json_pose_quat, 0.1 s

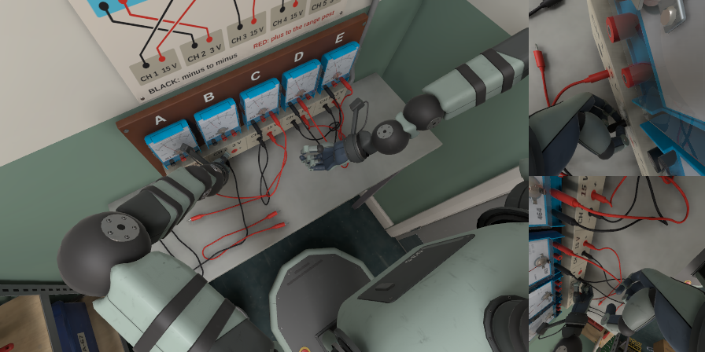R 423 -46 172, 51 86 -4, 2 -6 -100, 11, tips 14 23 90, 14 57 91, 5 36 62, -8 34 55. L 569 91 60, 54 -74 -41, 4 -46 89, 3, tips 12 -28 91, 15 -49 94, 6 -38 52, -9 -36 47. Base. Camera 221 179 762, 32 -20 -93, -55 -84 -1
{"right": {"position": [0.423, -0.046, 0.172], "rotation": [0.662, -0.700, 0.176, -0.201], "gripper": 0.011, "thumb": [0.014, 0.023, 0.090], "index": [0.014, 0.057, 0.091], "middle": [0.005, 0.036, 0.062], "ring": [-0.008, 0.034, 0.055]}, "left": {"position": [0.569, 0.091, 0.060], "rotation": [0.493, 0.823, 0.163, 0.230], "gripper": 0.003, "thumb": [0.012, -0.028, 0.091], "index": [0.015, -0.049, 0.094], "middle": [0.006, -0.038, 0.052], "ring": [-0.009, -0.036, 0.047]}, "base": [0.000, 0.000, 0.000]}

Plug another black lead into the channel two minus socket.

{"right": {"position": [0.422, -0.047, 0.173], "thumb": [0.013, 0.022, 0.090], "index": [0.014, 0.056, 0.091], "middle": [0.005, 0.037, 0.062]}, "left": {"position": [0.564, 0.094, 0.062], "rotation": [0.492, 0.824, 0.162, 0.229], "gripper": 0.005, "thumb": [0.012, -0.025, 0.091], "index": [0.014, -0.051, 0.094]}}
